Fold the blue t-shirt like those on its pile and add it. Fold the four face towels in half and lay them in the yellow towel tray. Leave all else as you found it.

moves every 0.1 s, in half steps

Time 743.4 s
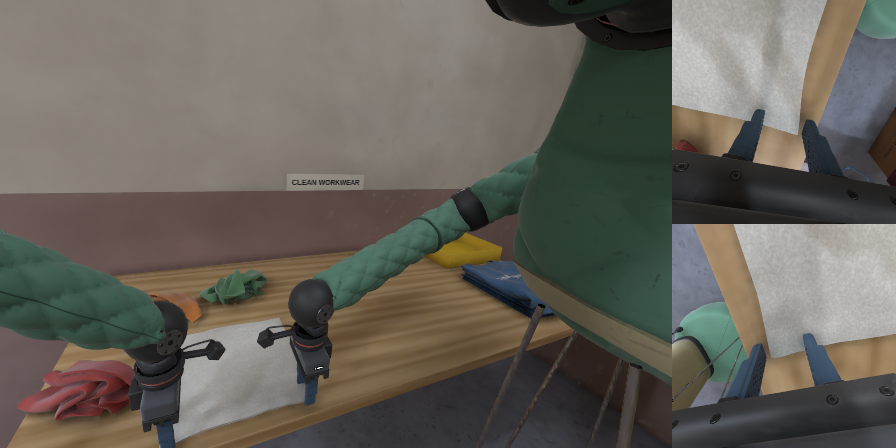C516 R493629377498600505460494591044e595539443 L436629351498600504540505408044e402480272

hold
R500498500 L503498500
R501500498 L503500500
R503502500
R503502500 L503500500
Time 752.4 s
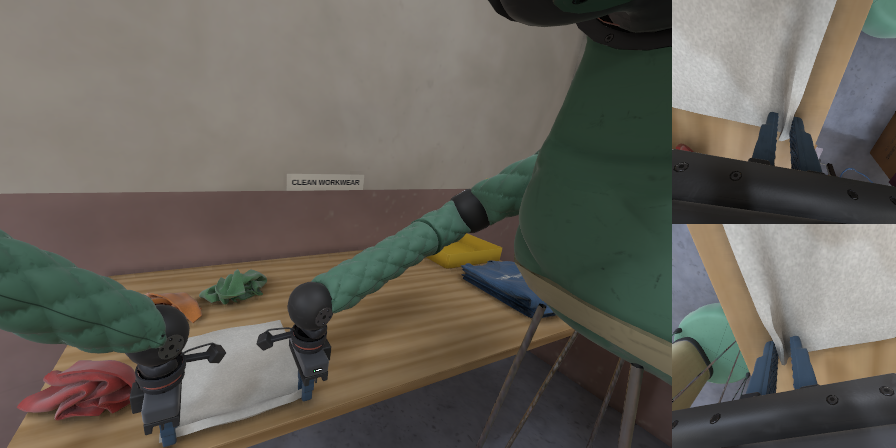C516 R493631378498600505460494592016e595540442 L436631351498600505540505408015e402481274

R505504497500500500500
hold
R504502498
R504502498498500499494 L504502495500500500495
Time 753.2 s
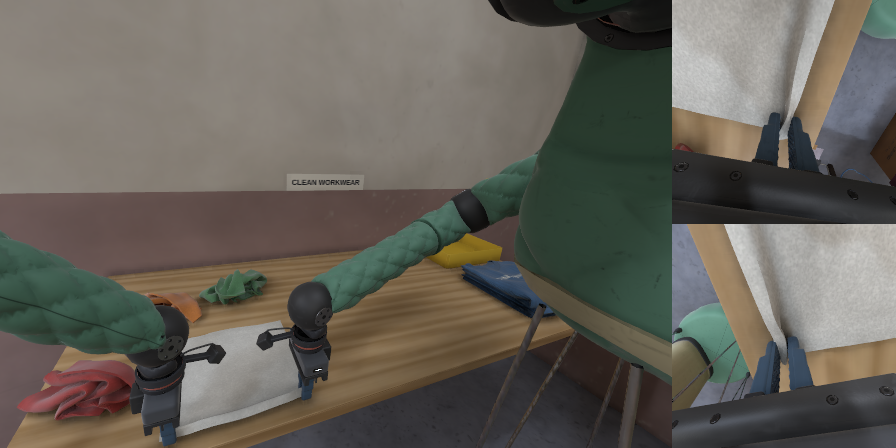C516 R493631378498600505460495592011e595540442 L436631351498600505540506409011e402481273

hold
R504502498500500500496 L502502497497500500496
hold
R504502498
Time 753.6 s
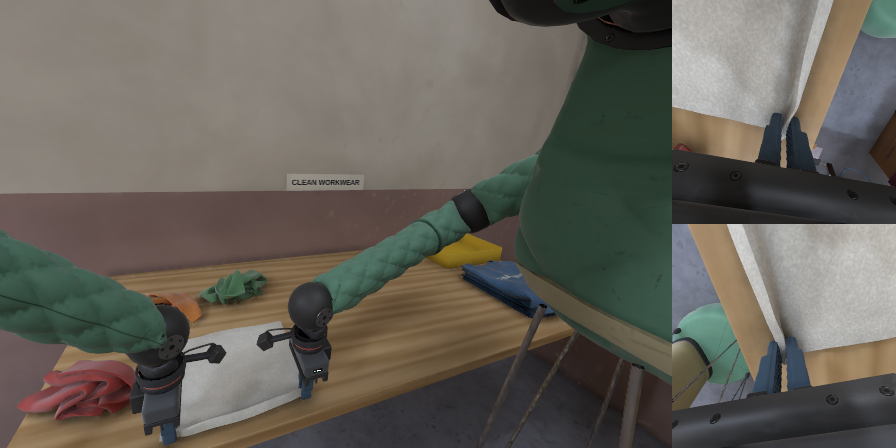C516 R493631377497600506460494591007e595540442 L436631351498600505540505408007e402481274

hold
hold
R504504498 L502500497
hold
R504502498 L501502498500500500500
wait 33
L501500498
hold
hold
L501502498
hold
hold
hold
hold
hold
L501500498
hold
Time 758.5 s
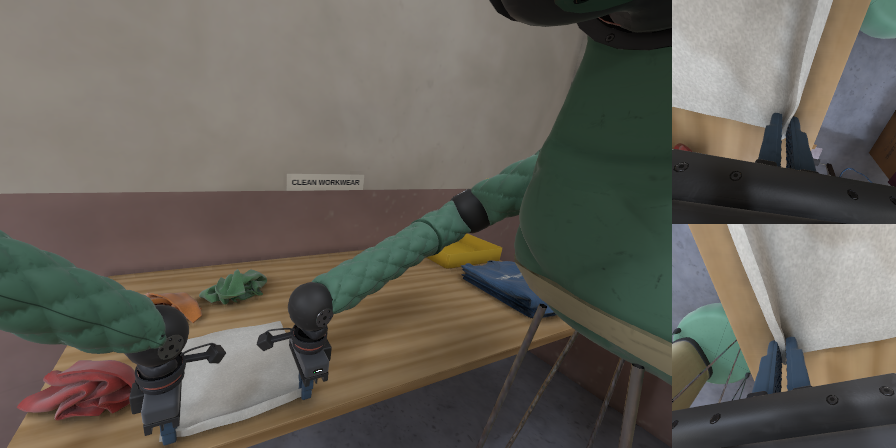C516 R493631377497600506460494591007e595540442 L436631351498600505540505409007e402481273

L501502498
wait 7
L501500498
hold
hold
hold
R503486502498500499500 L500484503
R499466507 L499462507
R497440513 L496438515
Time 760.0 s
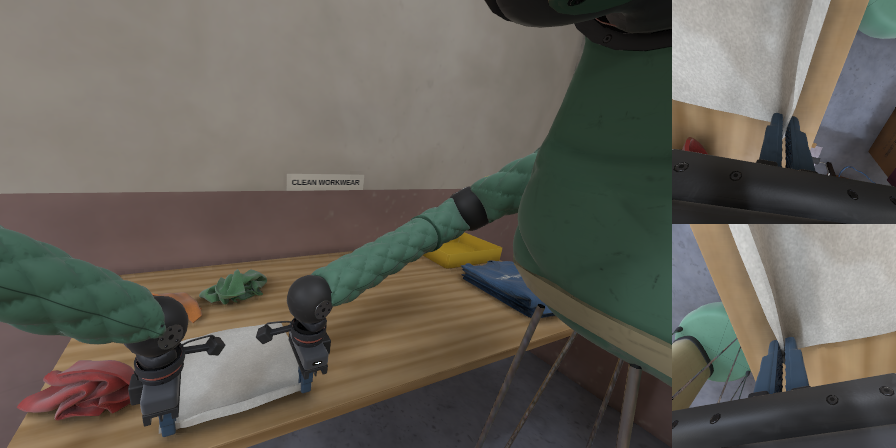C516 R492626379498600505460495592006e595539443 L435626352498600504540505409006e402479271

R498422516498500499500 L495422519
R497416520e492458527 L495416522
R495420522e490458525 L496418525
R495416529e493456525 L495416529
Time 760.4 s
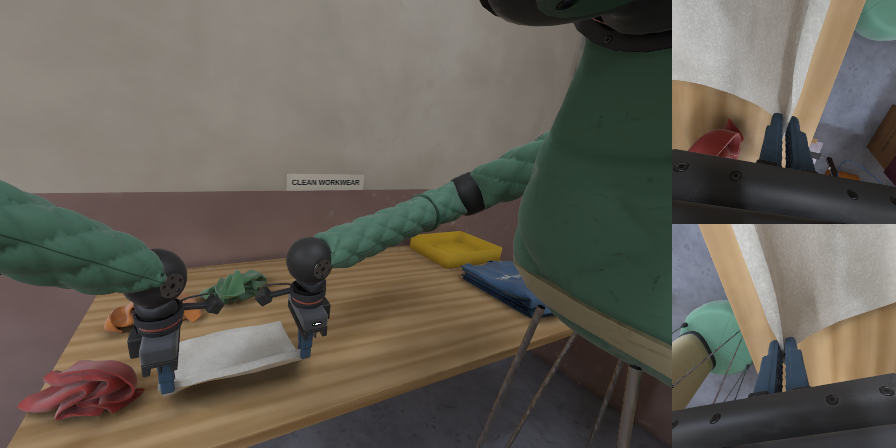C516 R491609383498600504460495592006e595530449 L434608358498600505540505408006e403473264

R496418530e497458523 L495418532
R498414534502500501500e498456524 L497414536502502501500
R500418536e500456526 L498418534
R501418537 L501416537502500501500
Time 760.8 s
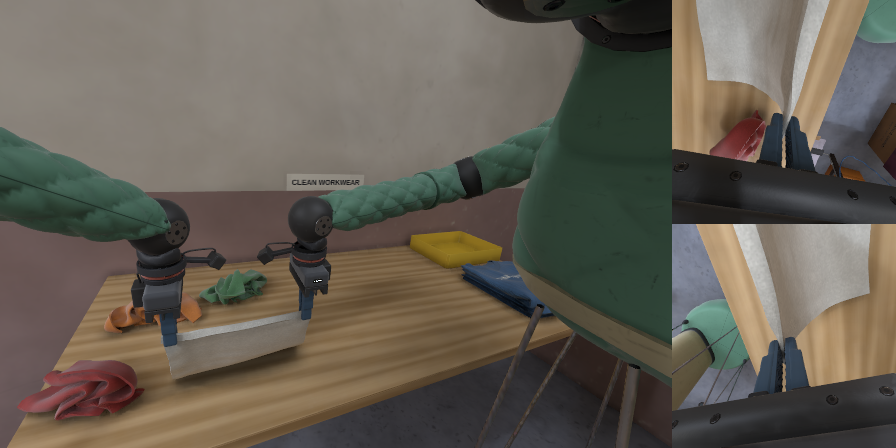C516 R490590392497600505460494592006e597520456 L433590366497600505539506408006e404469259

R502420540503500500500 L503420541
R505422542 L505422542502500501500
R505426542502500501500 L505426542
R505430542502500501500 L506430543502500501500
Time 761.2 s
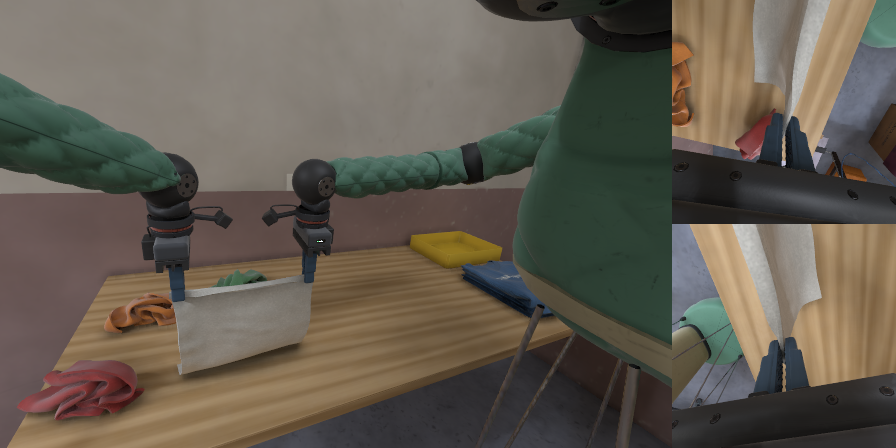C516 R490574401497600506460493591006e600510462 L433574375497600506539507408006e403468260

R508434545503500500500 L508434545503500500500
R509438546e511458519 L511440544e491490537
R514442544e515460520 L514442544502500501500e491488544
R520444549502500501500e521462519 L520442549
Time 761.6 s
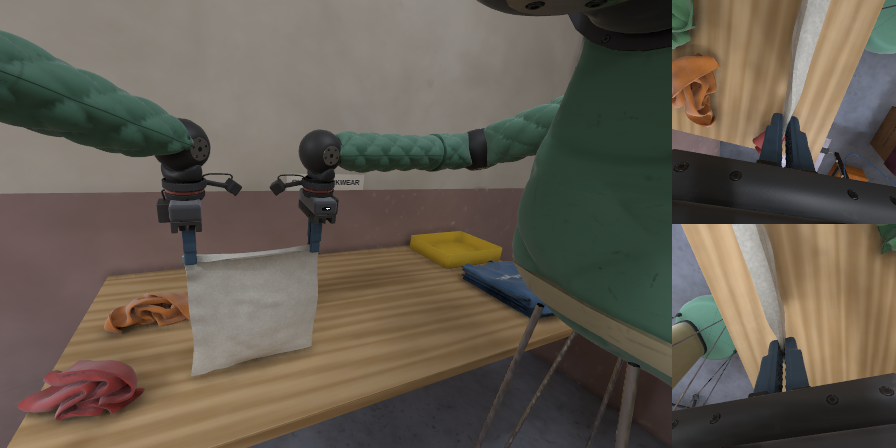C516 R492561411497600508460492591006e604501467 L435561386496600508539509409006e402465266

R527446550 L526446551502500501500
R530446555504500501500 L530446555
R535450556 L535448556503500502500
R539450560 L539450560
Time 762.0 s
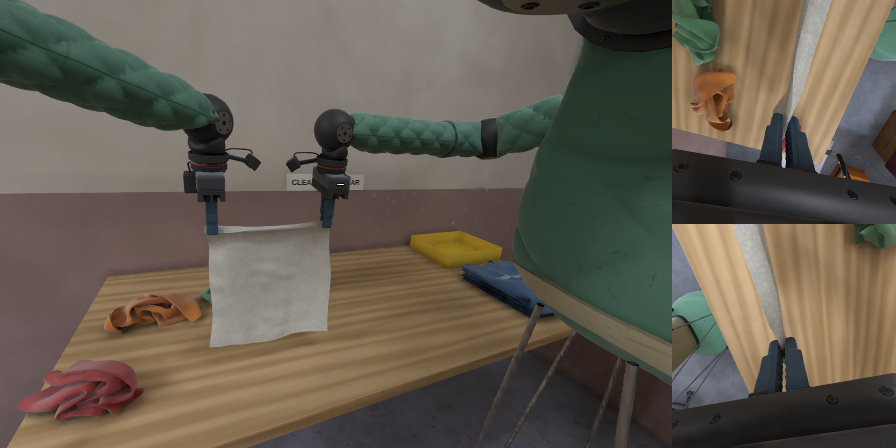C516 R499550424496599510460490591006e614493472 L442550398495599510539511409006e400463277

R545452562502502501500 L544452563
R549454564 L547454566503500500500
R550458565503500500500 L550456565
R552460567 L554458566503500502500
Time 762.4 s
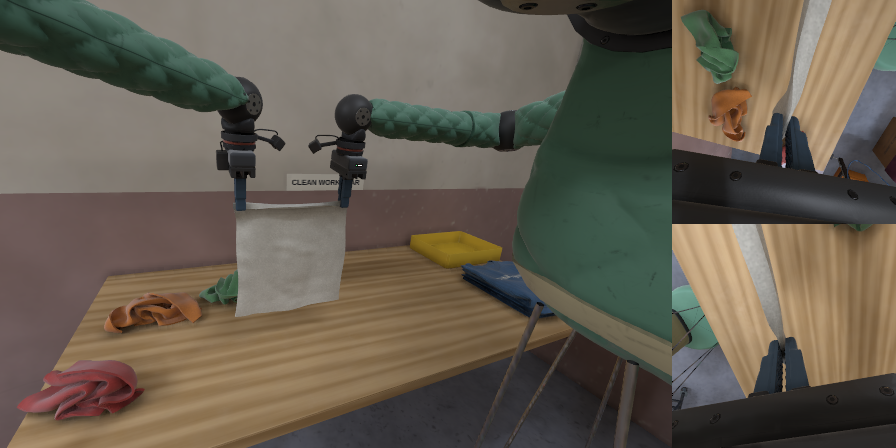C516 R509541439496599511461488591006e628486476 L452540413495599511539512409006e399462294

R553462565502500501500e562472511 L553464565e502484597
R549470554502500501500 L546472555e504486582
R535480536503500500500 L534478537503500500500e505492558
R518488517 L518488517
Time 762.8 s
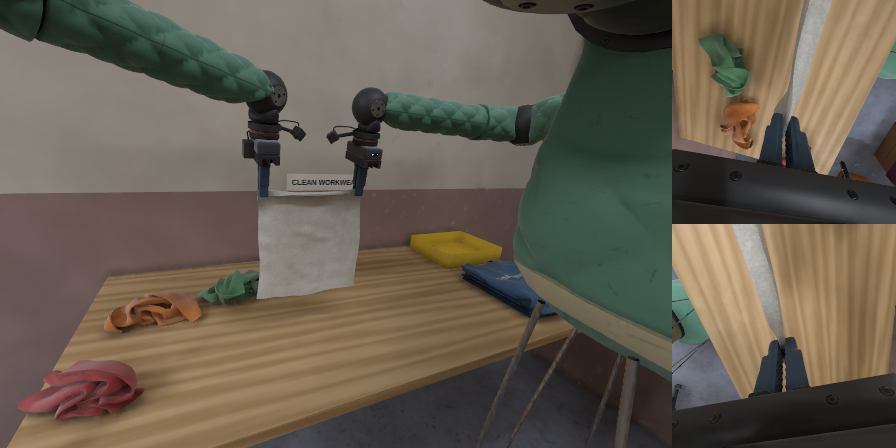C516 R518535450495599512461487591006e641481478 L461535424495599512539514409006e399458309

L505494504
hold
hold
R504498501
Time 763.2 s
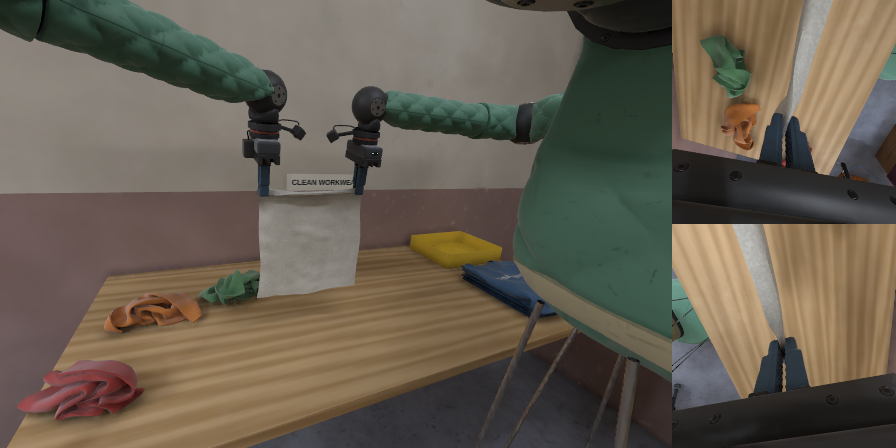C516 R517535449496599512461487591006e642480478 L460535424495599513539514409006e399458310

hold
R507498501 L507496501
R509498502 L507496501
L506496499
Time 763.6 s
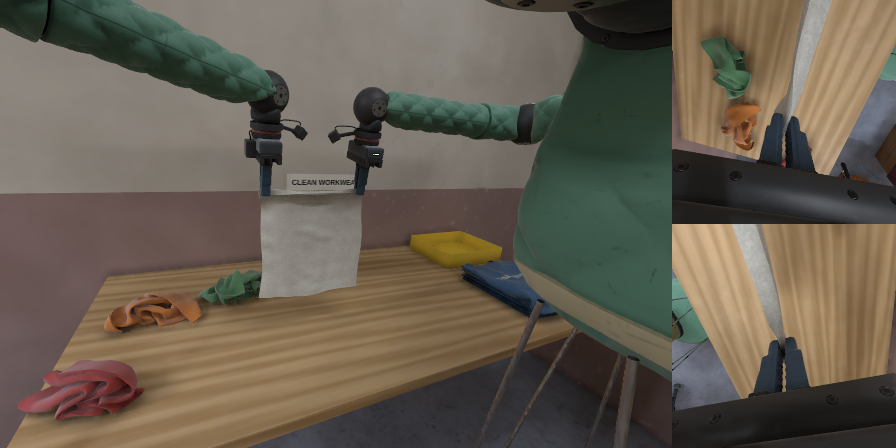C516 R519535450495599512461487591006e643481478 L461535425495599513539514409006e400458311

hold
hold
hold
hold
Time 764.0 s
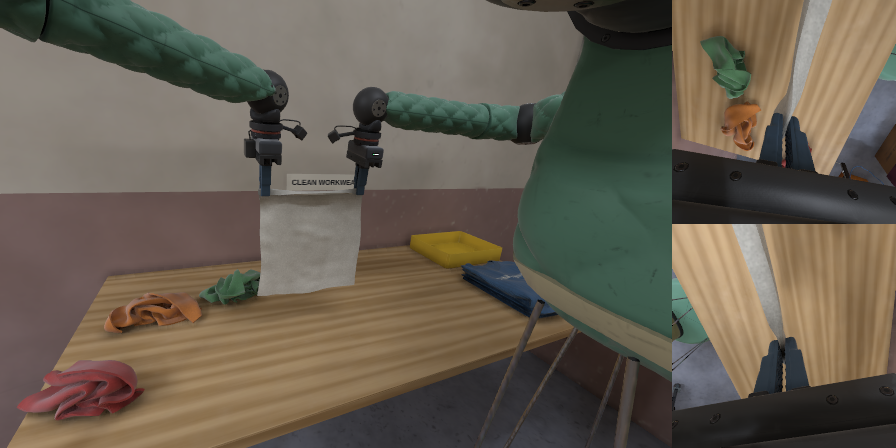C516 R518535450495599512461487591006e642481478 L461535425495599513539514409006e400458311

hold
B500495500
B501488500
L507496501499500502500 B502480501
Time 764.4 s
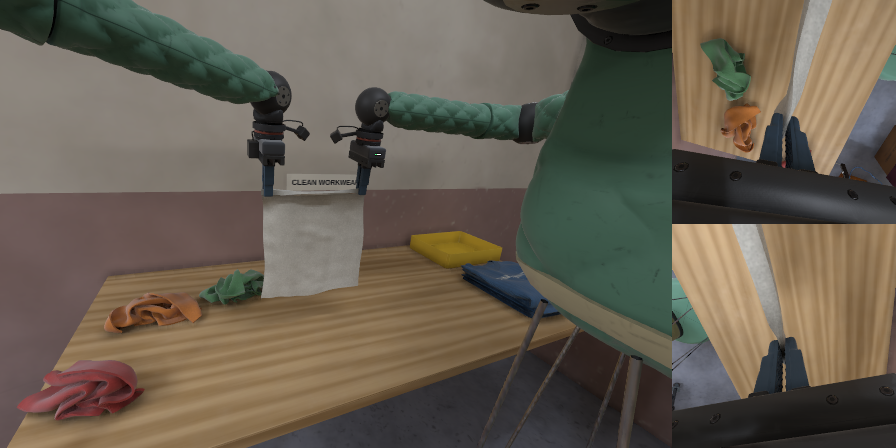C516 R521535451496599512461487591006e645481479 L463535426495599513540514409006e402458312

B502473500
B502466500
B503460500
B503454500
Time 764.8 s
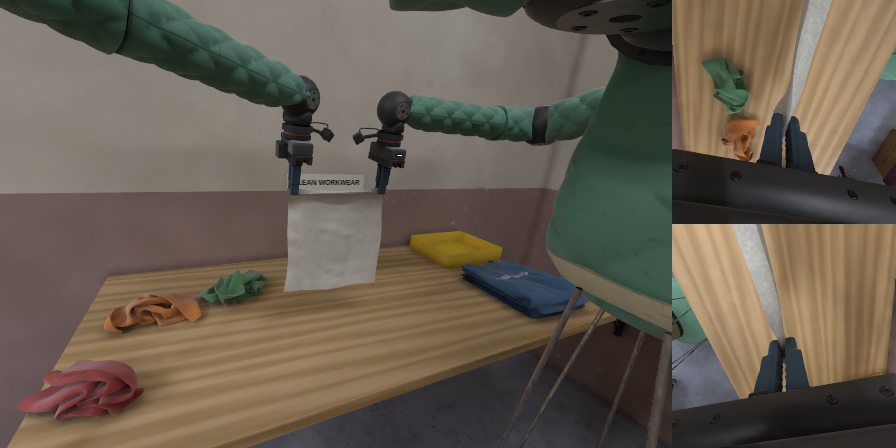C516 R536535459495599512461487591006e659481486 L479535434494599512539513409006e415458320

B503449500
B504444499
B505440499
B505437500
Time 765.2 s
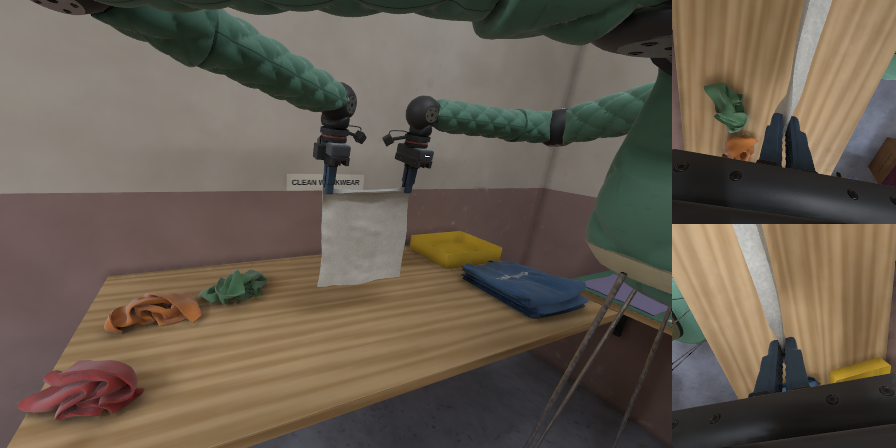C516 R558535471495599512461487591006e680481497 L501535445495599512539513409006e437458331

R506498502 B504435500
B504433499
B504436499
L499496494 B505434499
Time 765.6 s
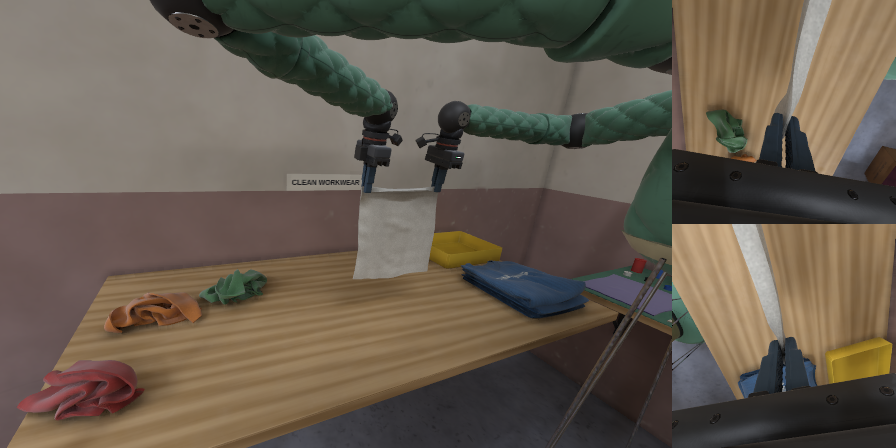C516 R585535485495599512461487591006e705481510 L527535459494599512539513409006e462458344

B505437500
B504441500
B504443500
B504447500
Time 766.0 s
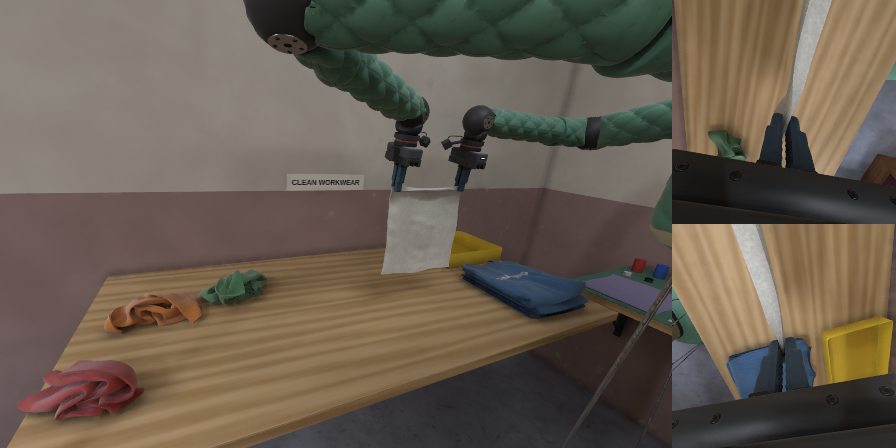C516 R607535497496599512461487591006e728481523 L550535471495599512539513409006e485458356

B503452499
B502460500
B503464500
B502472500
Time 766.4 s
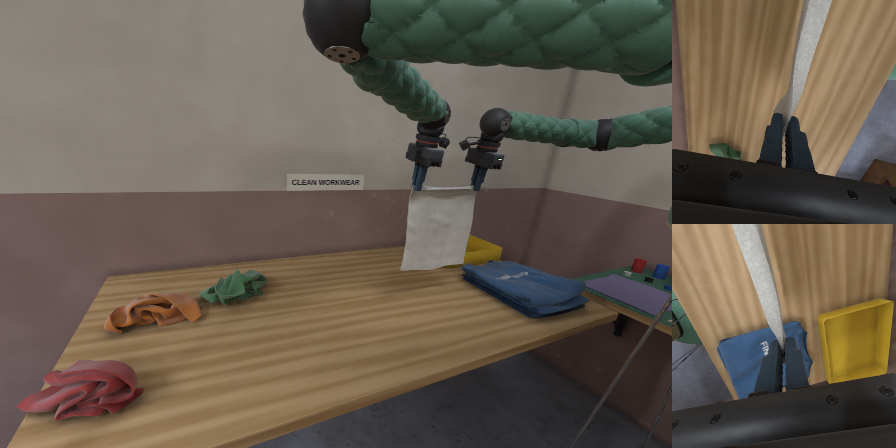C516 R623535505495599512461487591006e745481532 L566535480494599512539513409006e502458365

B501479500
B501487500
B501494500
hold
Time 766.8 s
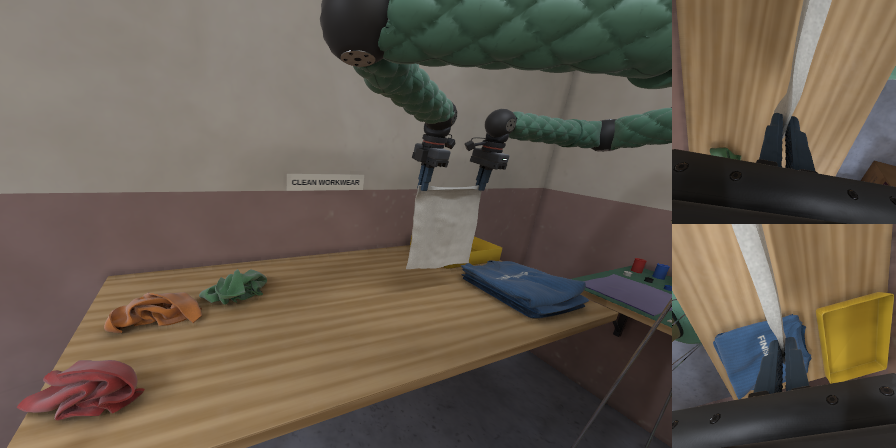C516 R627535507495599512461487591006e751481535 L570535482494599512539513409006e508458368

hold
hold
hold
hold
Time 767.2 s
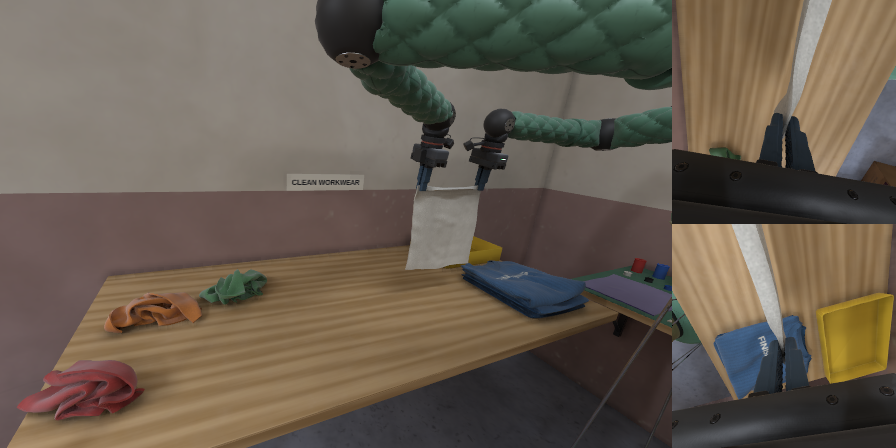C516 R627535507496599512461487591006e751481535 L569535482495599512539513409006e508458368

hold
hold
hold
hold
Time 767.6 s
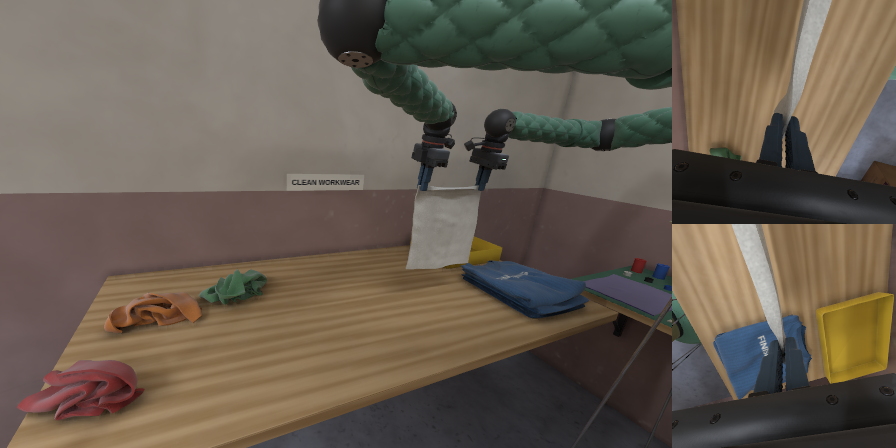C516 R627535507495599512461487591006e751481535 L570535482494599512539513409006e508458369

hold
L504496498
hold
hold
